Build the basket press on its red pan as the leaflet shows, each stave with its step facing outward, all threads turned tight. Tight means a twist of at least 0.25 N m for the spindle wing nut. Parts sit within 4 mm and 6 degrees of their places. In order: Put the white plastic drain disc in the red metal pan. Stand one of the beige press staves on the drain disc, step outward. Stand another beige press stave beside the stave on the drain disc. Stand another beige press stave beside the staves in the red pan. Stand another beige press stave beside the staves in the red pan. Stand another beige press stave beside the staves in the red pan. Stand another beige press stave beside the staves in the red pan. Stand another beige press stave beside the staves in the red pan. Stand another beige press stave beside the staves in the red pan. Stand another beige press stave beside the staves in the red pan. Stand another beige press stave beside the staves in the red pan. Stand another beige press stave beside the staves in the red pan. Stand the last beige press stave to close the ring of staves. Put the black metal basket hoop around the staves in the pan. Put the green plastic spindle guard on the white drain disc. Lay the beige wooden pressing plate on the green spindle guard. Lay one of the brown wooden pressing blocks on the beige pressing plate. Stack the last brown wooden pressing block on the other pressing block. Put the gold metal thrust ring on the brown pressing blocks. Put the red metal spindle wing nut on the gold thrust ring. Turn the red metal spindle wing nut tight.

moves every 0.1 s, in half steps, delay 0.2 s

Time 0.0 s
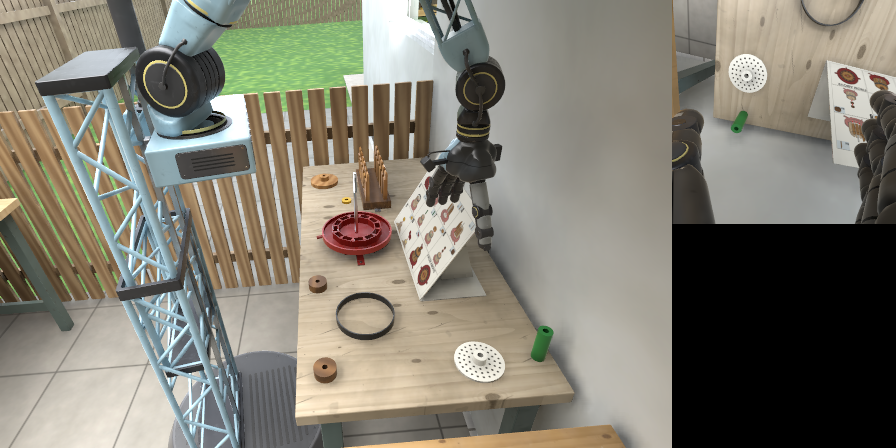C533 R559616439500600500476500597153t500408676i530590678m500590678r470590678e497451454

hold
Ri500503499r500503499
Ri500513494r500513494
Ri500520490r500520490
Ri500528482r500528482
Ri500522485r500522485
Ri500515489r500515489
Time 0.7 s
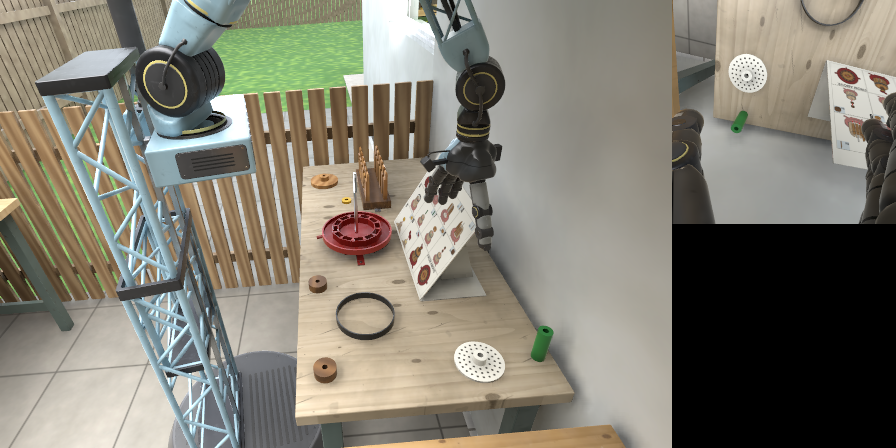C533 R559616439500600500476500597153t500408676i530605672m500590678r470605672e497451454

Ri500508494r500508494
hold
hold
B500500498
B500500493
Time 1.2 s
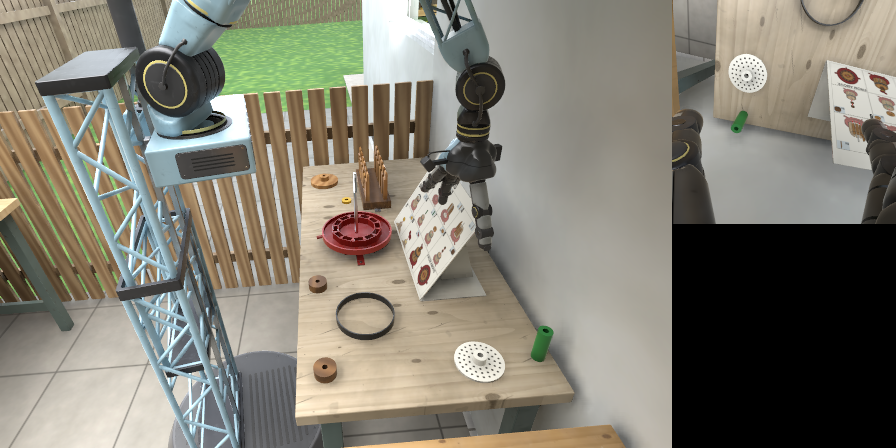C533 R559616439500600500476500597153t500407676i530624658m500590678r470624658e497451454

B500500486
B500500478
R499500497 B500500471
B500500464
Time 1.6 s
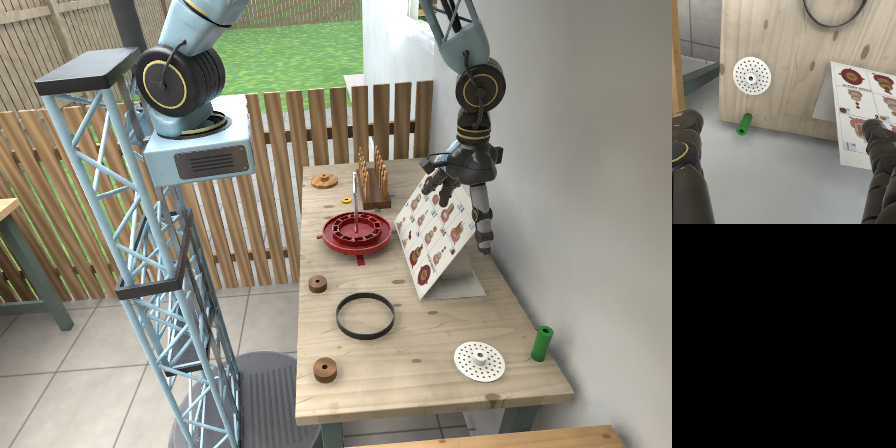C533 R558616435500600500478500598153t500407676i530623658m500590678r470623658e497451452

B500500458
R500500498 B500500452
B500500446
B500500441
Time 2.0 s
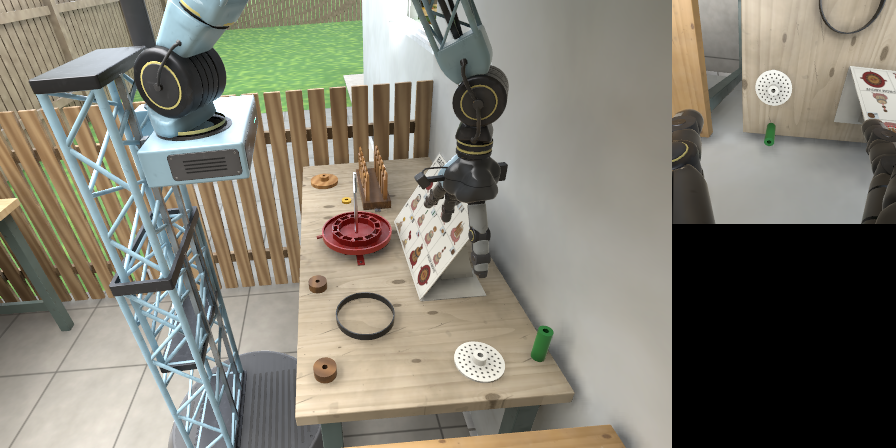C533 R552616414500600500491500600153t500407676i530623658m500590678r470623658e494451438

B500500436
B500500432
R498500498 B500500428
B500500425
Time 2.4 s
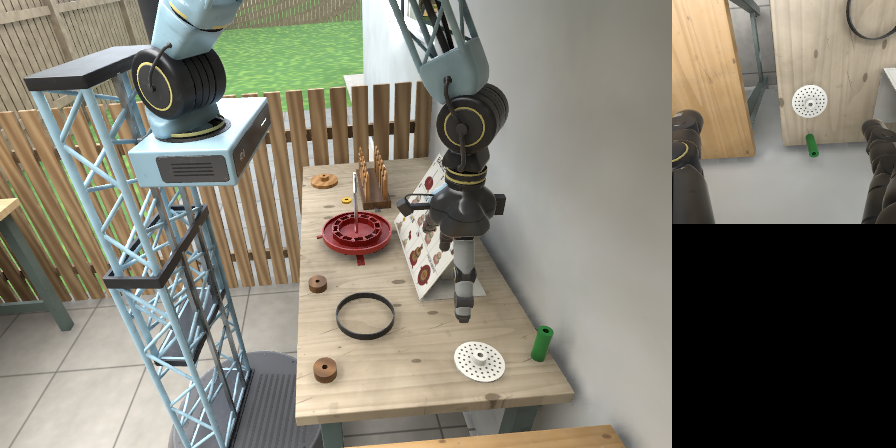C533 R542617390500600500508500600153t500407676i530623658m500590678r470623658e490451426

B500500423
B500500422
B500500420
B500500420
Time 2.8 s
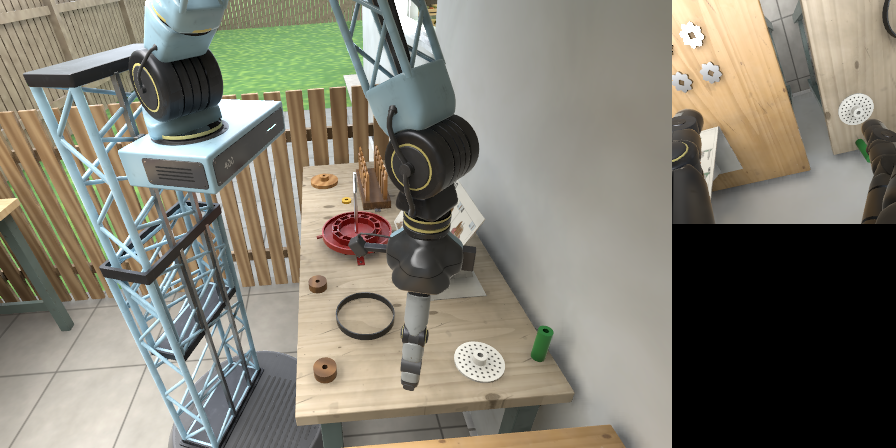C533 R518617357500600500533500594153t500407676i530623658m500590678r470623658e475451403

B500500420
B500500421
B500500423
B500500426
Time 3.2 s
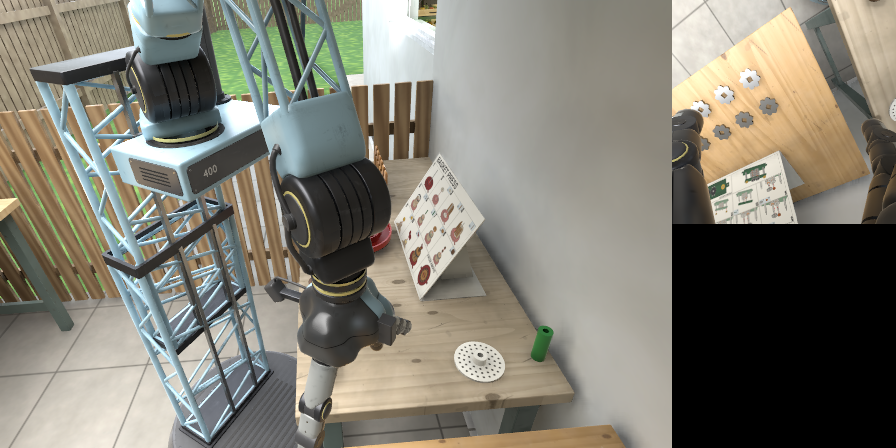C533 R493617335500600500552500586153t500407676i530623658m500590678r470623658e462451390

B500500428
B500500432
B500500436
R501498502 B500500441
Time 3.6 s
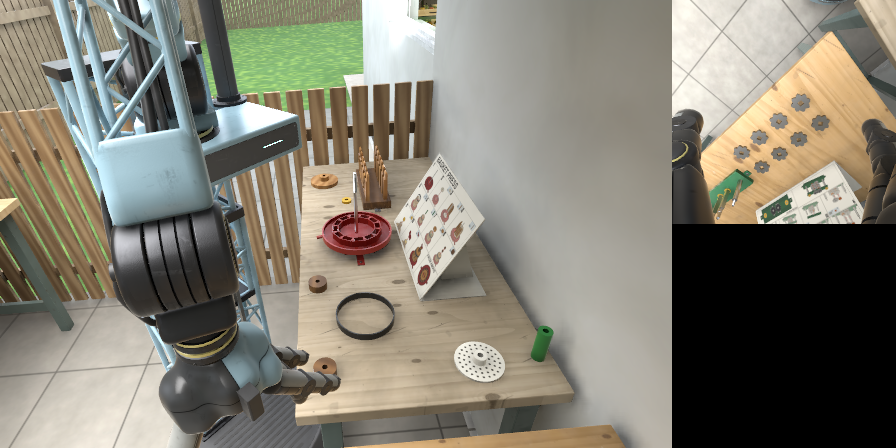C533 R461617318500600500569500572153t500407676i530623658m500590678r470623658e444451379

B500500446
B500500452
B500500458
R503500500 B500500464
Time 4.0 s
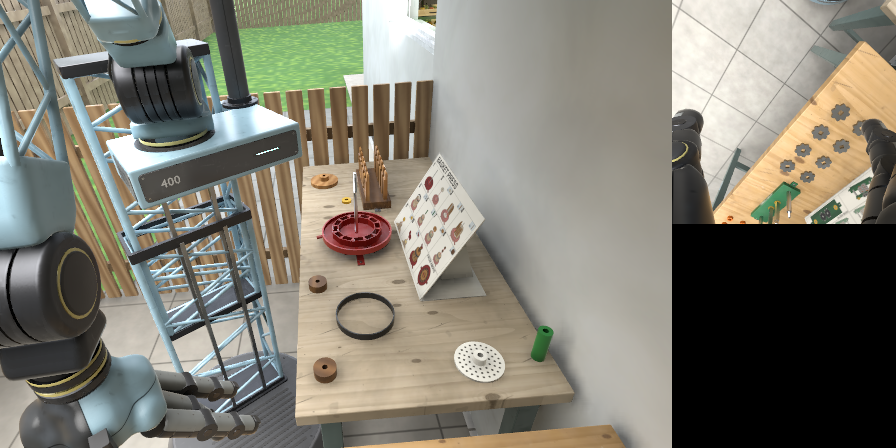C533 R433616309500600500582500558153t500407676i530623658m500590678r470623658e424451372

B500500470
B500500478
B500500485
R502500501 B500500493
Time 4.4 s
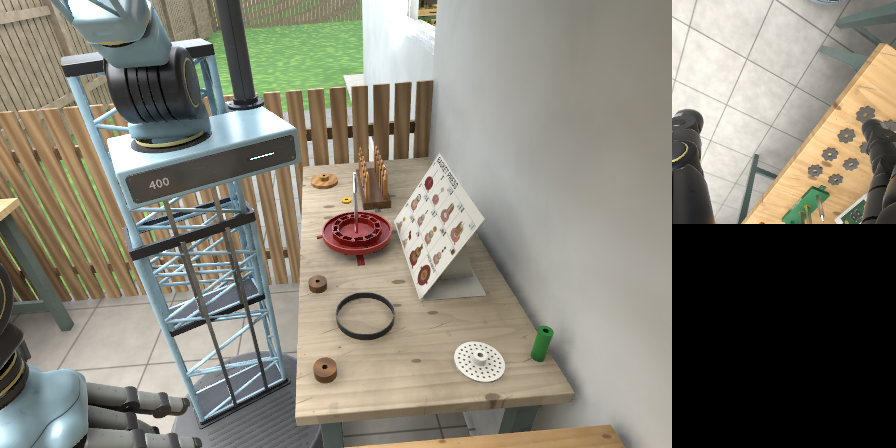C533 R418616307500600500587500550153t500407676i530623658m500590678r470623658e415451370

B497500503
B491500519
B486500532
R502498504 B485499535
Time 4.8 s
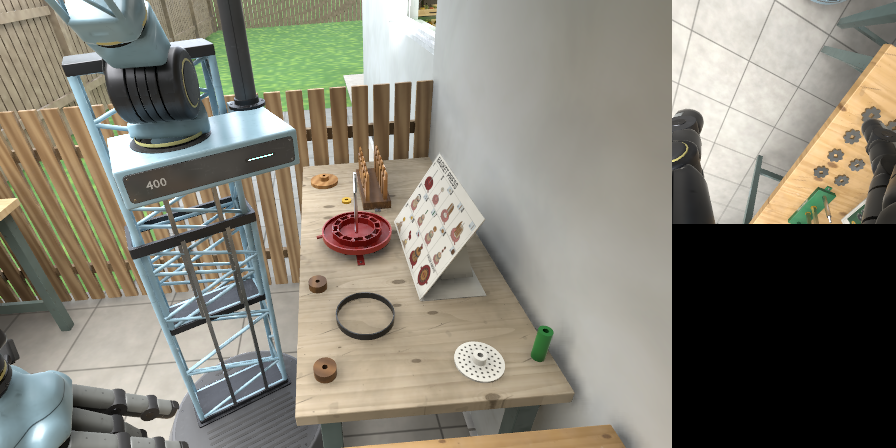C533 R419617308500600500586500551153t500407676i530623658m500590678r470623658e415451371

B489500525
hold
B499500502
B499500502
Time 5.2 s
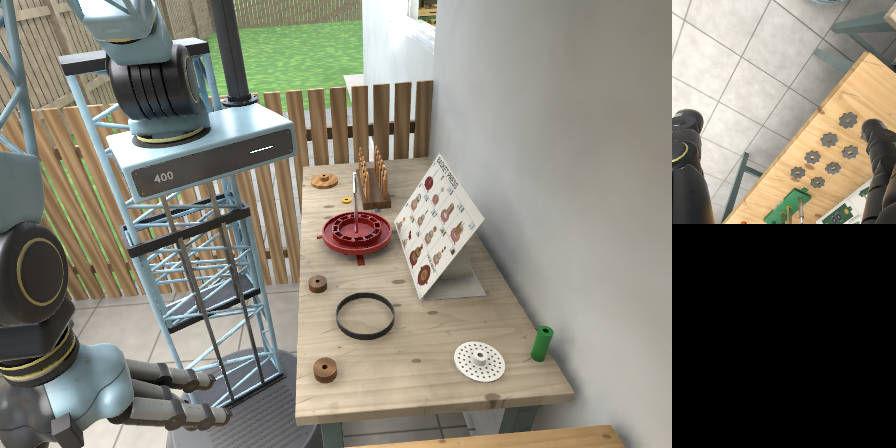C533 R428616315500600500582500557153t500407676i530623658m500590678r470623658e420451376

R499498502 B498500504
B497500506
B497500507
B496500508
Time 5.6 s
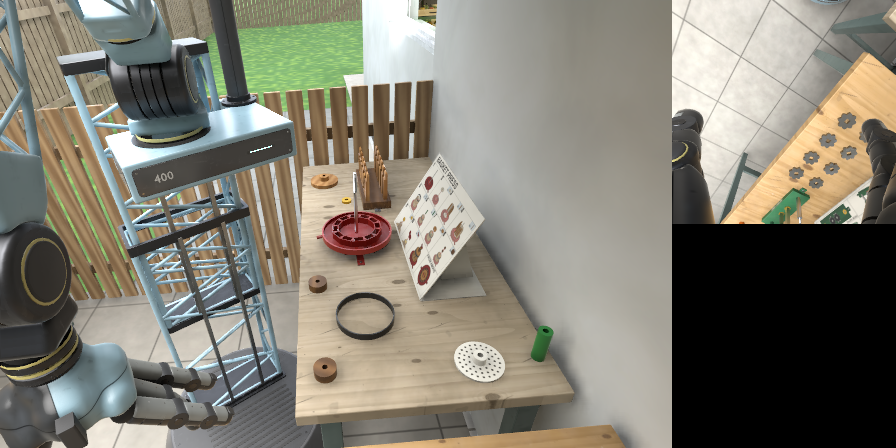C533 R429616315500600500582500557153t500407676i530623658m500590678r470623658e420451377

B495500510
B495500512
B494500513
B494500514
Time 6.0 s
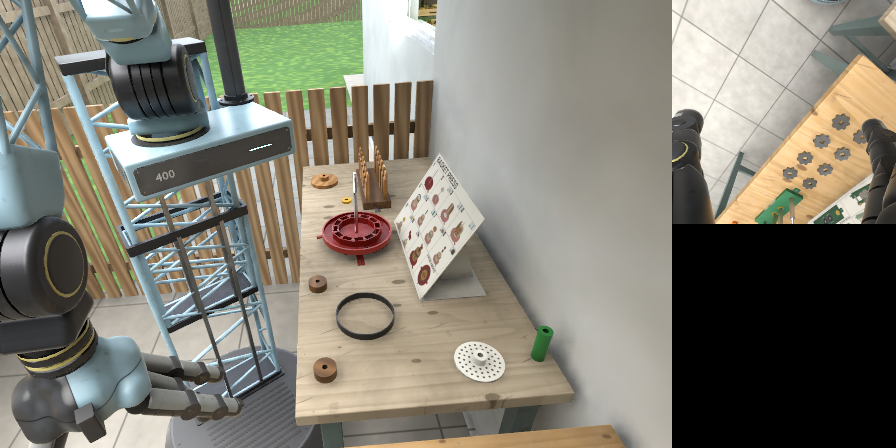C533 R432616317500600500580500560153t500407676i530623658m500590678r470623658e422451379

B493500515
B493500515
B492500516
B492500517
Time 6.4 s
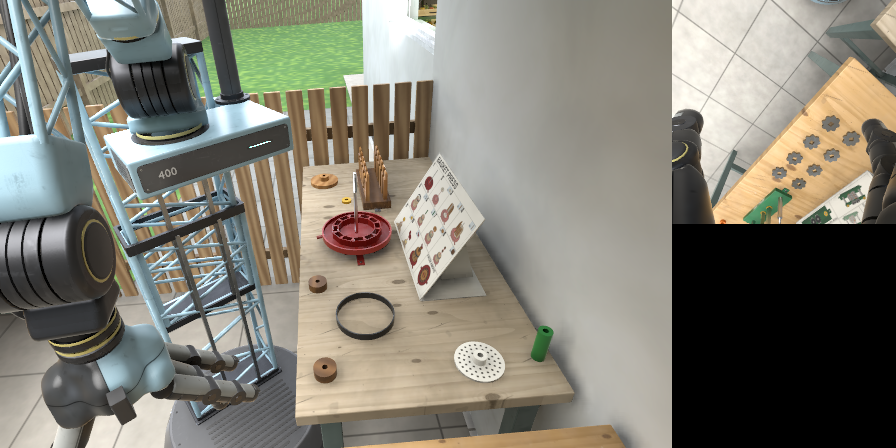C533 R437616321500600500578500563153t500407676i530623658m500590678r470623658e424451382

B492500517
B492500517
B492500518
B492500518
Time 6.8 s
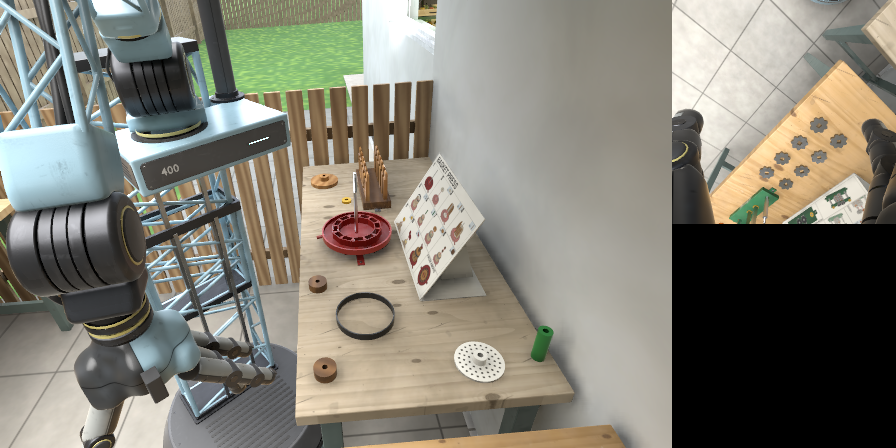C533 R442616326500600500575500567153t500407676i530623658m500590678r470623658e426451386

B492500518
B492500518
B492500518
B492500517
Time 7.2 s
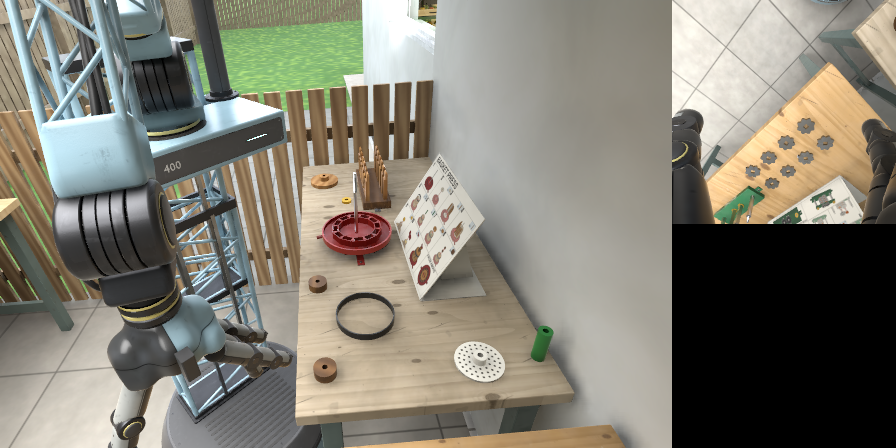C533 R448616331500600500571500571153t500407676i530623658m500590678r470623658e429451391

B492500516
B492500515
B493500515
B494500514
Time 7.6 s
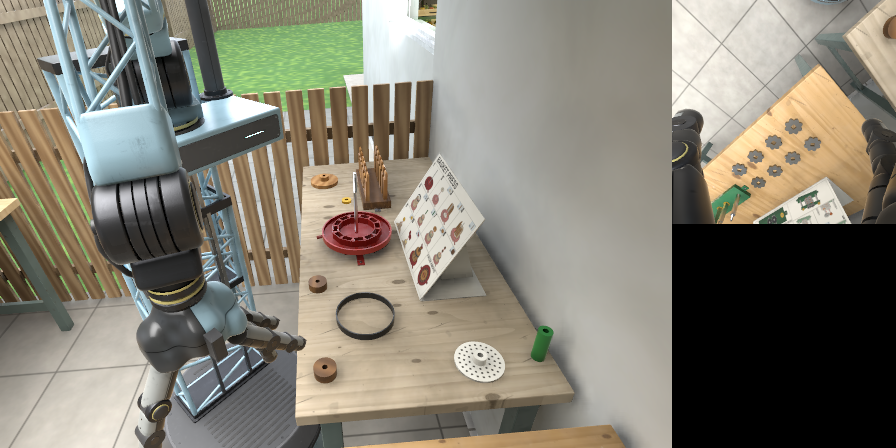C533 R453616337500600500567500574153t500407676i530623658m500590678r470623658e431451395

B494500513
B495500511
B495500510
B496500509
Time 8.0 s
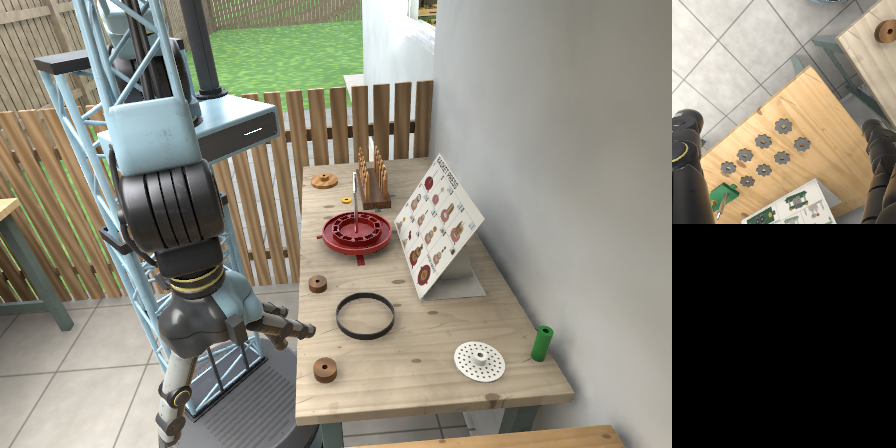C533 R457616342500600500564500577153t500407676i530623658m500590678r470623658e433451400

B497500507
B497500505
B498500504
B499500503
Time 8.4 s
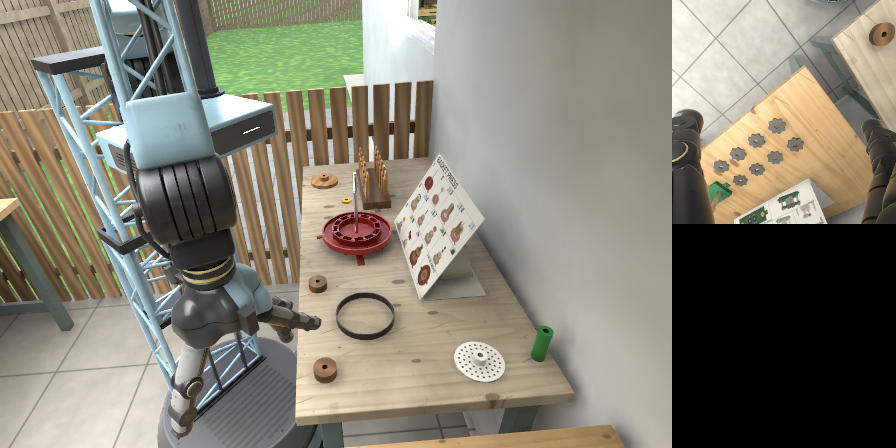C533 R459616344500600500562500578153t500407676i530623658m500590678r470623658e433451402

hold
hold
hold
hold
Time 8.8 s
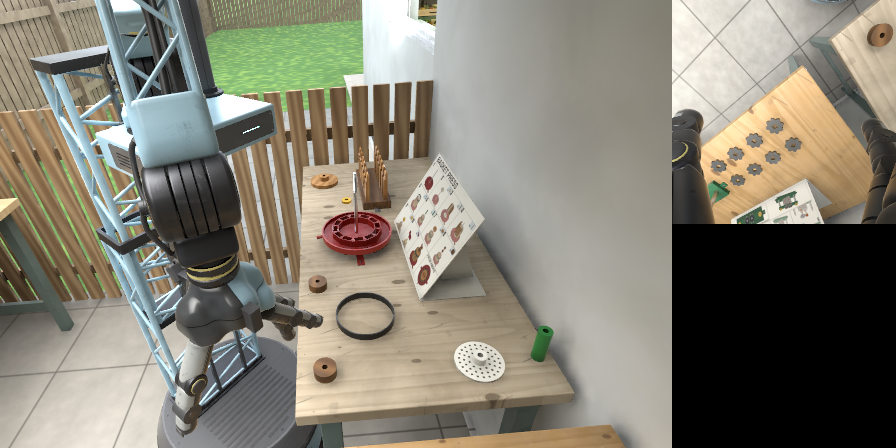C533 R460616345500600500562500579153t500407676i530623658m500590678r470623658e434451402

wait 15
B500500502
B500500507
B500500511
B500500511
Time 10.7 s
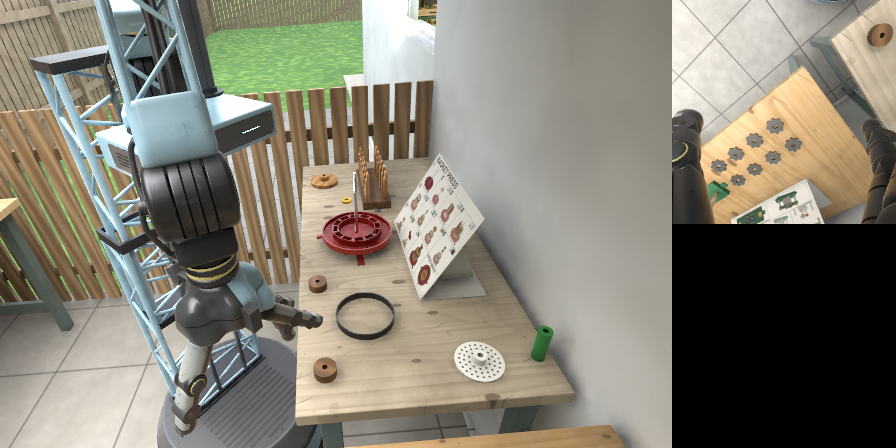C533 R460616345500600500562500579153t500407676i530623658m500590678r470623658e434451402

B500500507
hold
hold
hold
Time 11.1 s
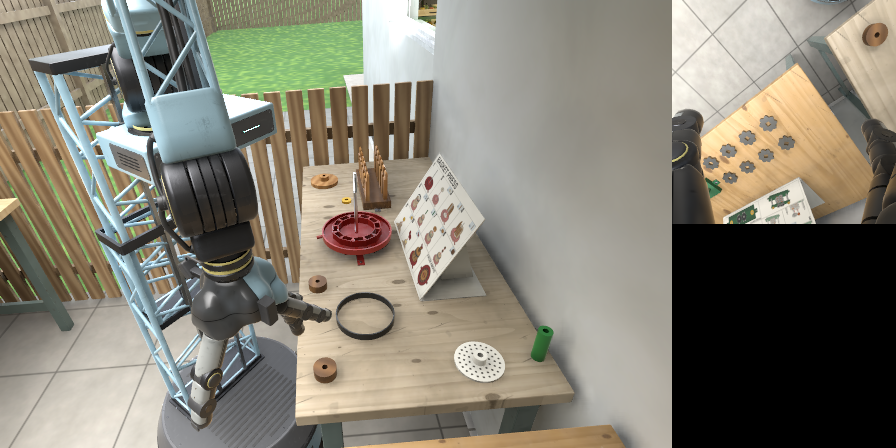C533 R464616347500600500559500580153t500407676i530623658m500590678r470623658e436451404

hold
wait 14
E504500
E517500
E538499
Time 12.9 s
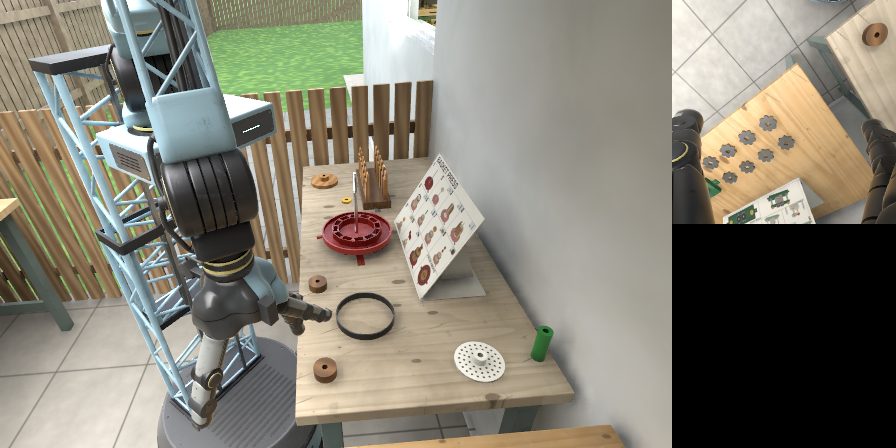C533 R464616347500600500559500580153t500407676i530623658m500590678r470623658e436451404

E563499
E588498
E611498
E631498
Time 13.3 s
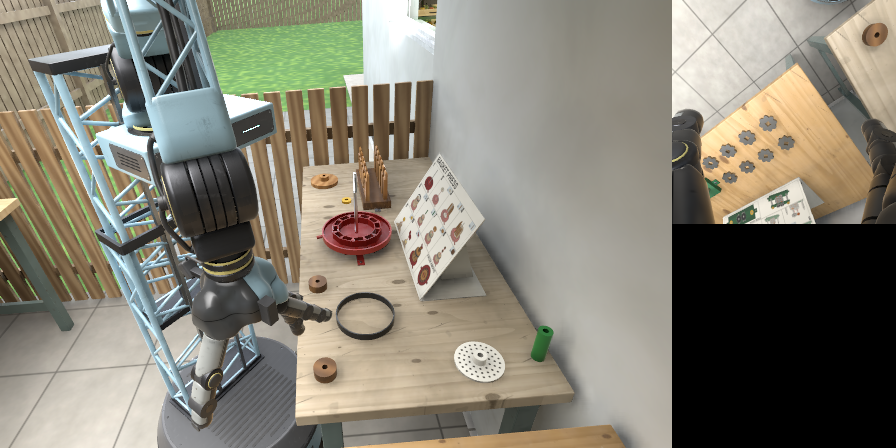C533 R464616347500600500559500580153t500407676i530623658m500590678r470623658e436451404

E649498
E663497
E674497
E680497
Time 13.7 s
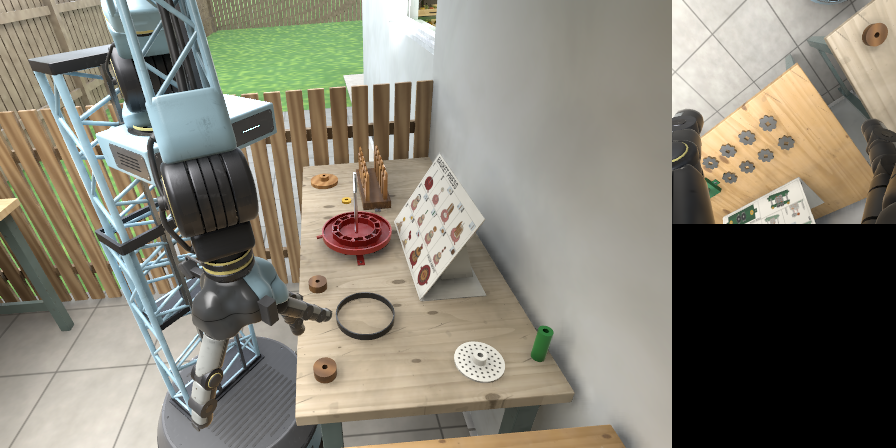C533 R464616347500600500559500580153t500407676i530623658m500590678r470623658e436451404

E682497
E679497
E673497
E663497
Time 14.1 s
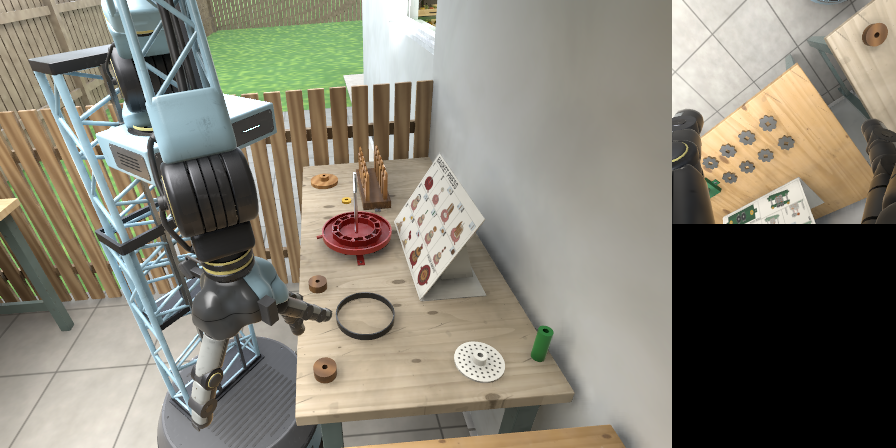C533 R464616347500600500559500580153t500407676i530623658m500590678r470623658e436451404

E649497
E631497
E610498
E586498
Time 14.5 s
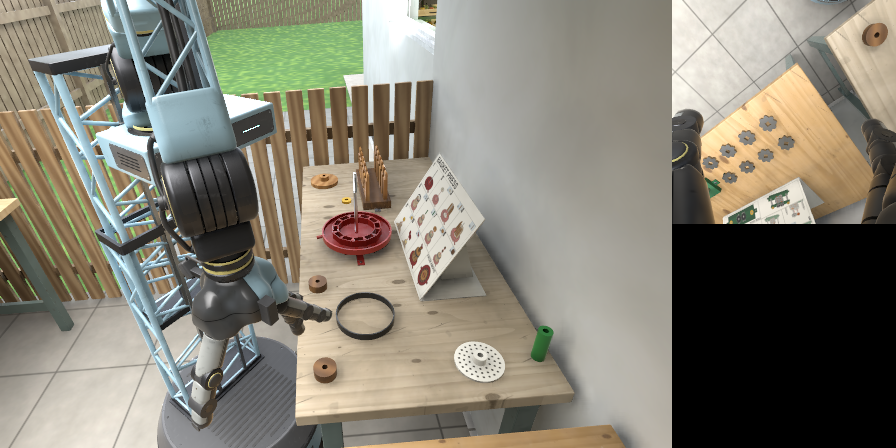C533 R464616347500600500559500580153t500407676i530623658m500590678r470623658e436451404

E561499
E535499
hold
hold
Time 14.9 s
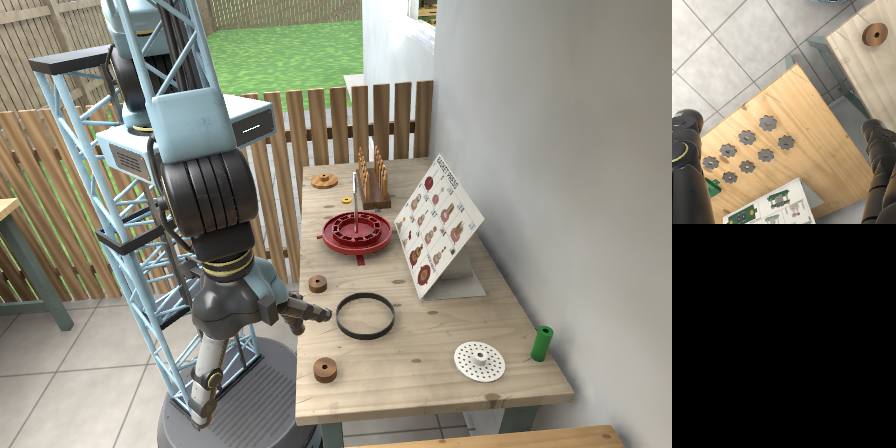C533 R464616347500600500559500580153t500407676i530623658m500590678r470623658e436451404

hold
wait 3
E499500
E490501
E473501
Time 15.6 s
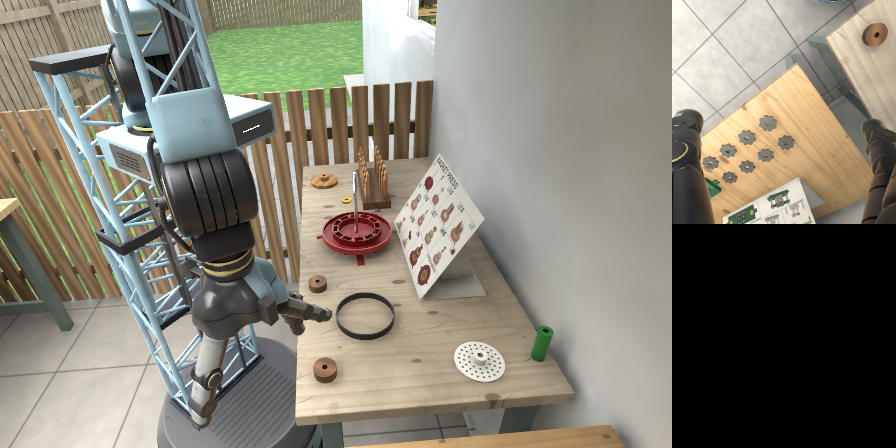C533 R464616347500600500559500580153t500407676i530623658m500590678r470623658e436451404

E450501
E425501
E401502
E379502
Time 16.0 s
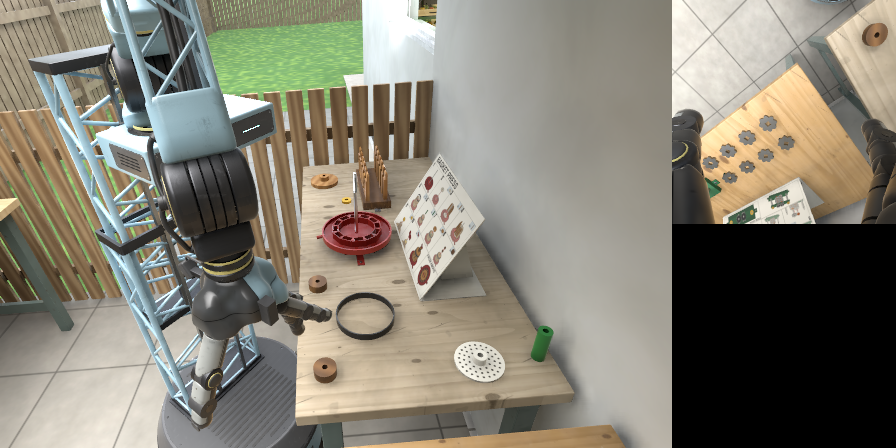C533 R464616347500600500559500580153t500407676i530623658m500590678r470623658e436451404

E360502
E344503
E331503
E323503
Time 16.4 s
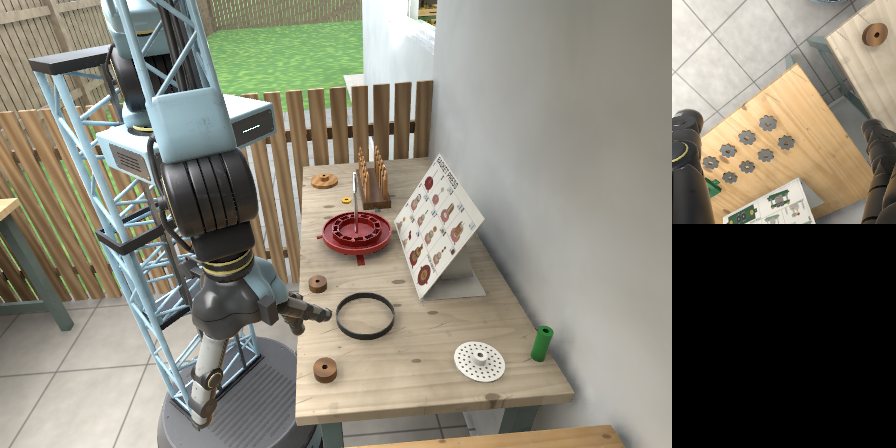C533 R464616347500600500559500580153t500407676i530623658m500590678r470623658e436451404

E318503
E319503
E323503
E331503
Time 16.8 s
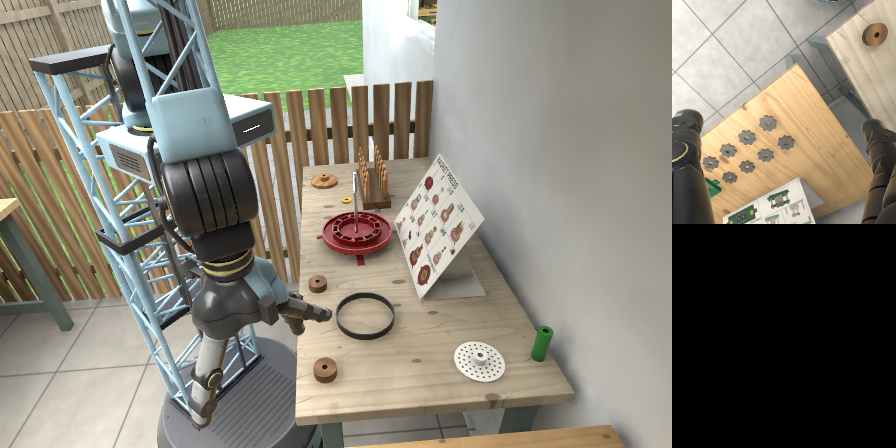C533 R464616347500600500559500580153t500407676i530623658m500590678r470623658e436451404

E344502
E360502
E379502
E401502
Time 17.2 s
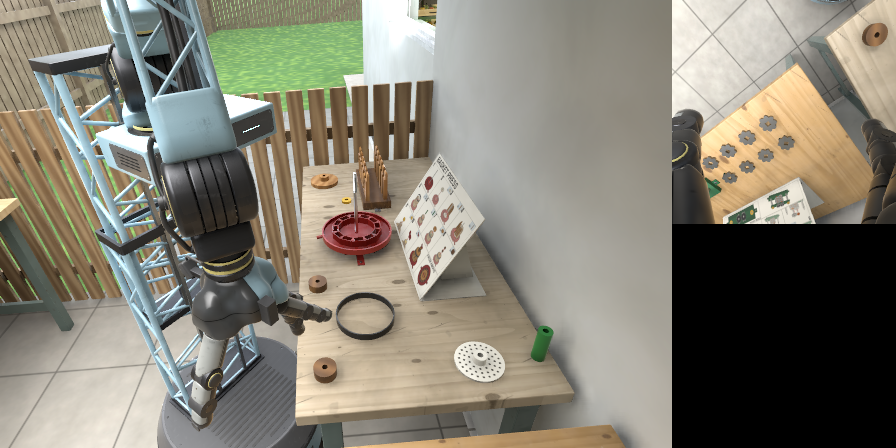C533 R464616347500600500559500580153t500407676i530623658m500590678r470623658e436451404

E426501
E452501
hold
hold
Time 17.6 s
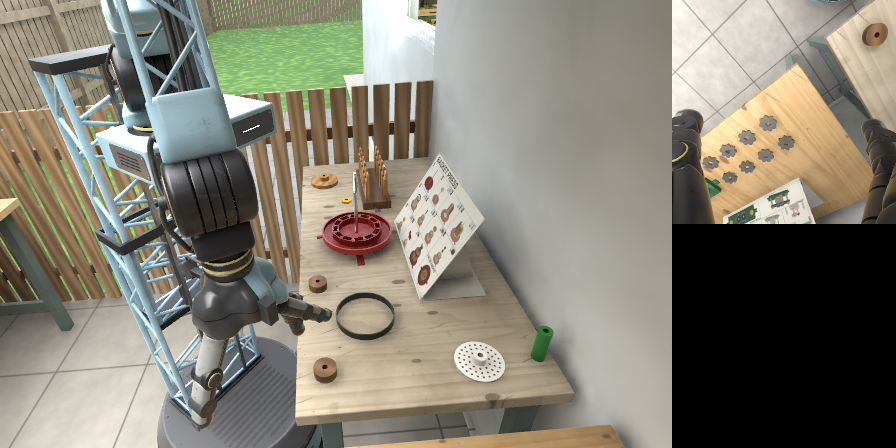C533 R464616347500600500559500580153t500407676i530623658m500590678r470623658e436451404

hold
hold
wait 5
Re498502504
R500498500
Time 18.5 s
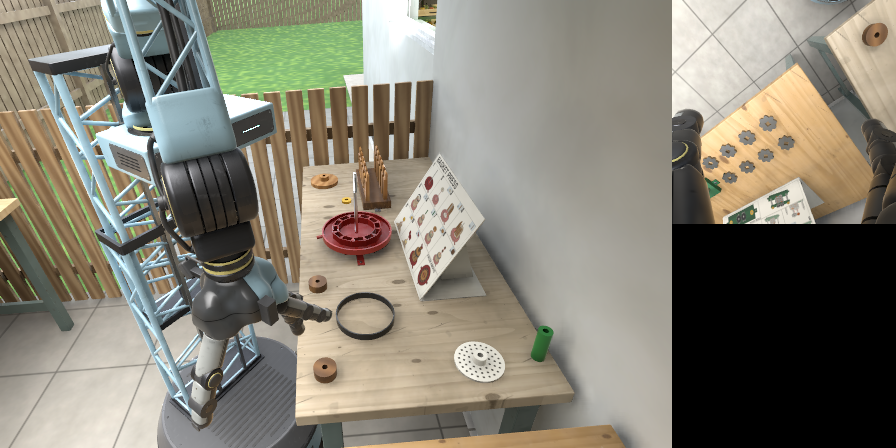C533 R464616347500600500559500580153t500407676i530623658m500590678r470623658e436451404

Re496506509
Re495508510
Re494510513
Re494508513
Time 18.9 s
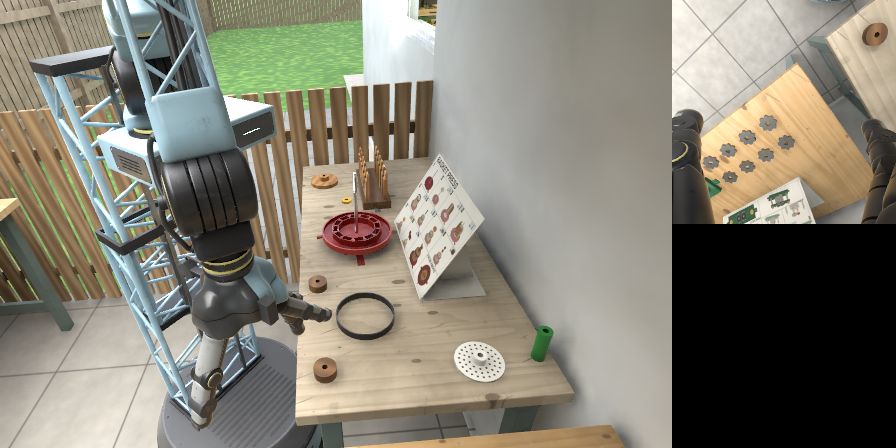C533 R464616347500600500559500580153t500407676i530623658m500590678r470623658e435452405

Re492512514
Re491512515
Re490514518
Re491516520
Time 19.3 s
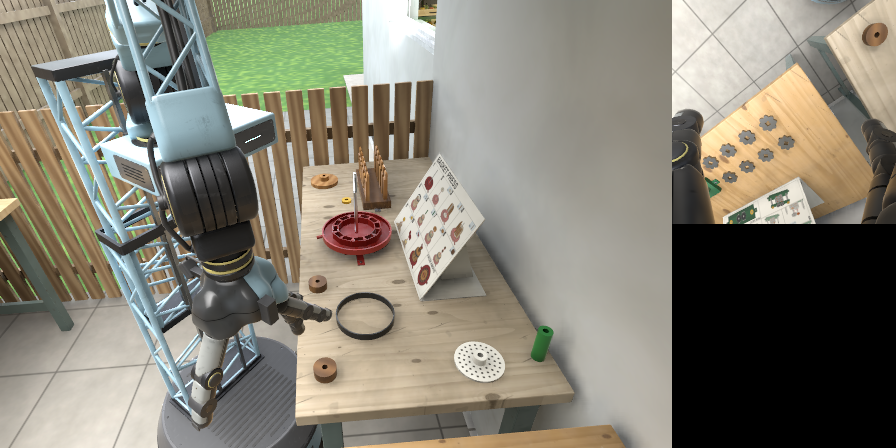C533 R464616347500600500559500580153t500407676i530623658m500590678r470623658e433454409

Re491518520
Re489518521
Re488520522
Re489522524
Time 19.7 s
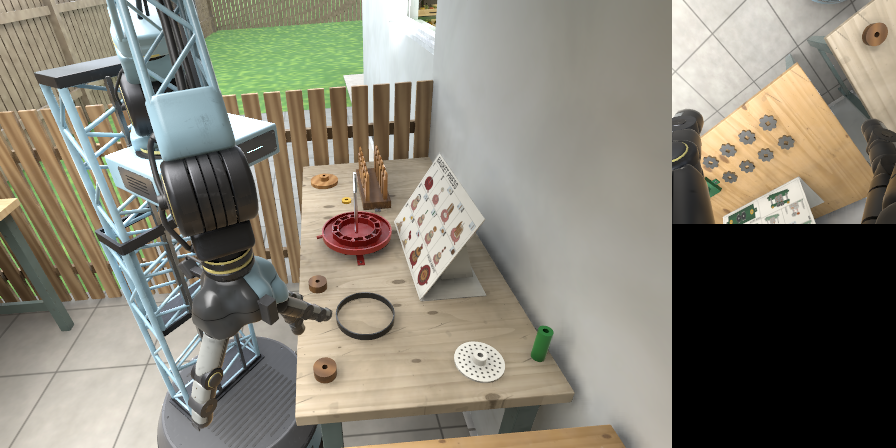C533 R464616347500600500559500581153t500407676i530623658m500590678r470623658e431458413

Re489524524
Re488524522
Re488524522
Re488526522
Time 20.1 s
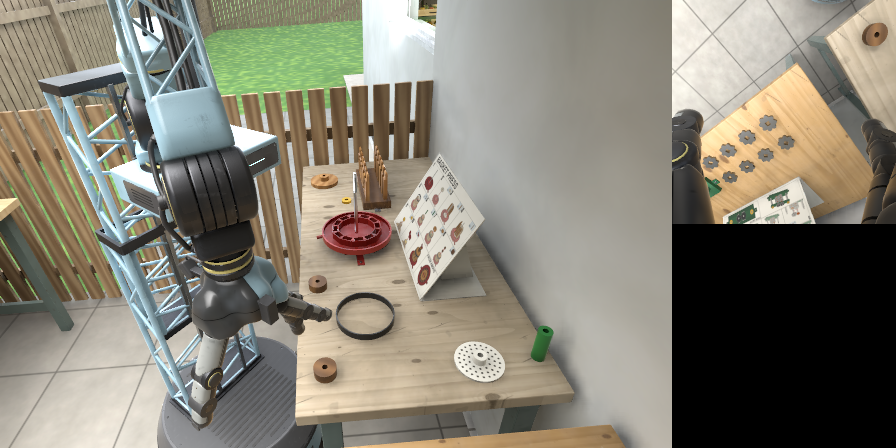C533 R464616347500600500559500581153t500407676i530623658m500590678r470623658e429461417

Re489528524
Re489528524
Re488528522
Re489528521
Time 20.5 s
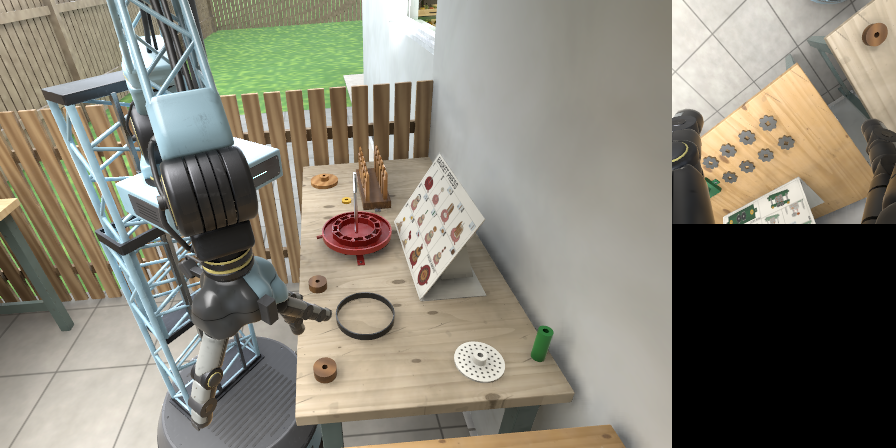C533 R464616347500600500559500581153t500407676i530623658m500590678r470623658e427467422

Re489528521
Re488530519
Re488530519
R501500497e491530520
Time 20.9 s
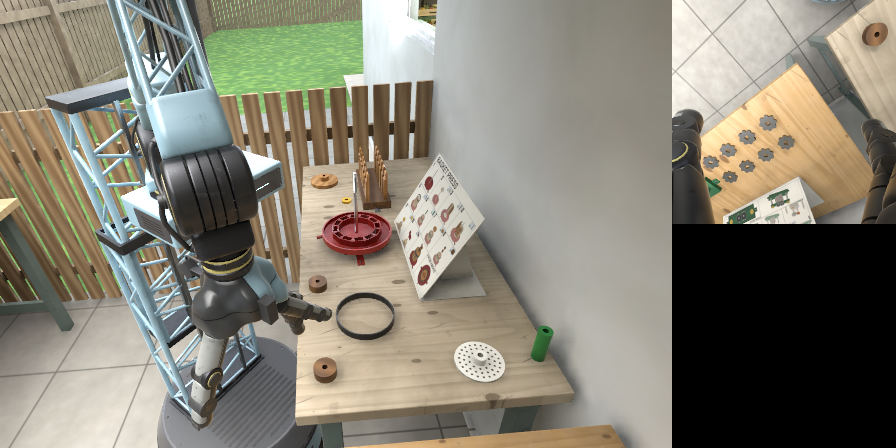C533 R464616347500600500559500581153t500407676i530623658m500590678r470623658e424473426

Re491532520
Re490534518
Re488532519
Re490532518
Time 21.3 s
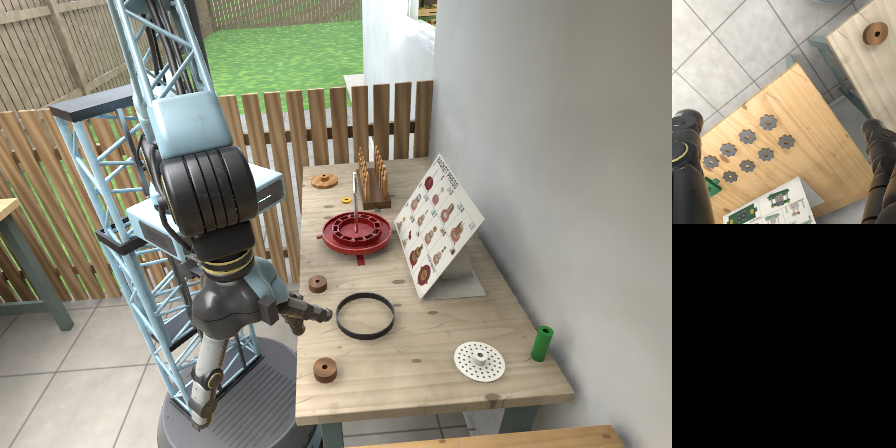C533 R464616347500600500559500581153t500407676i530623658m500590678r470623658e422479431

Re492532517
Re492532517
Re491534515
Re491536515
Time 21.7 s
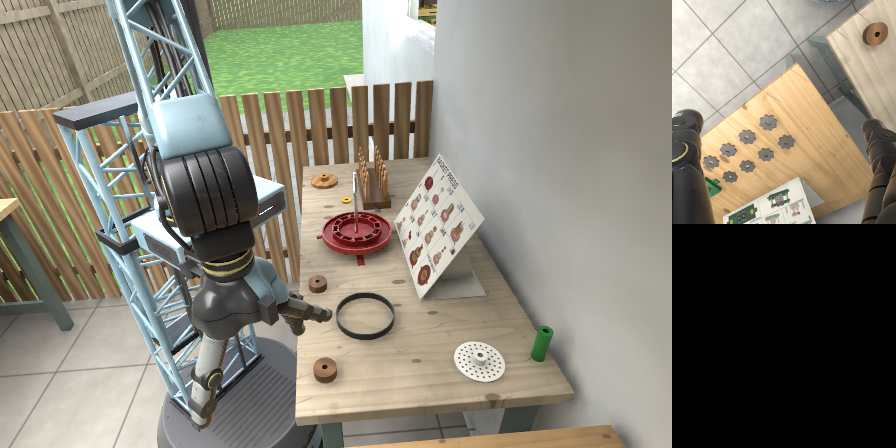C533 R464616347500600500559500581153t500407676i530623658m500590678r470623658e419486435

Re492534514
Re494530513
Re496524509
R500502500e497520507
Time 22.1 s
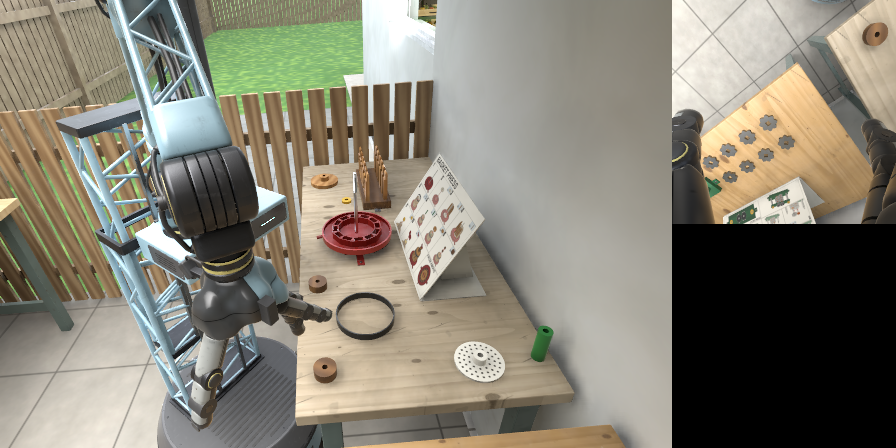C533 R464616347500600500559500581153t500407676i530623658m500590678r470623658e417494438

Re496518505
Re496516505
Re498514504
hold
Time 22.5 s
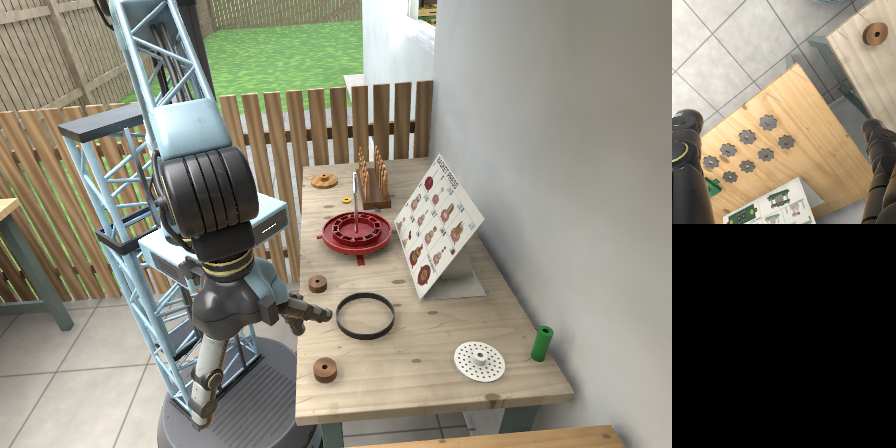C533 R464616347500600500559500581153t500407676i530623658m500590678r470623658e416499441

R500502500e499508503
Re499508503
hold
hold
